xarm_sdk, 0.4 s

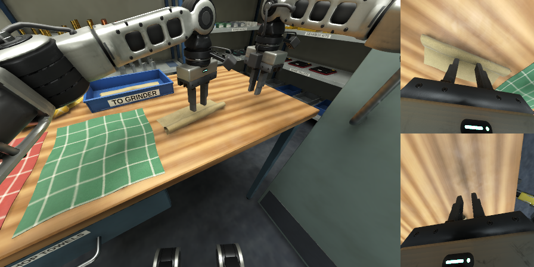R 558 -215 916, 0 0 -100, -91 -41 0, 21. L 497 -17 899, 0 0 -100, -71 70 0, 38. Base. Head -3 43. Camera 123 -4 1120, 73 -4 -68, -5 -100 0
right.set_servo_cartesian([557.9, -215.5, 915.9, 180.0, -0.1, -66.0])
right.set_gripper_position(159)
left.set_servo_cartesian([497.0, -16.8, 898.9, -179.9, 0.1, -134.6])
left.set_gripper_position(296)
base.move(0.0, 0.0, 0.0)
head.move(-2.8, 43.0)

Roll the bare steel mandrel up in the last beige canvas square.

right.set_servo_cartesian([557.9, -215.5, 915.8, 180.0, -0.1, -66.0])
left.set_servo_cartesian([492.5, -19.8, 898.2, -180.0, 0.1, -132.2])
base.move(-0.1, 0.0, 0.0)
head.move(-2.7, 43.0)
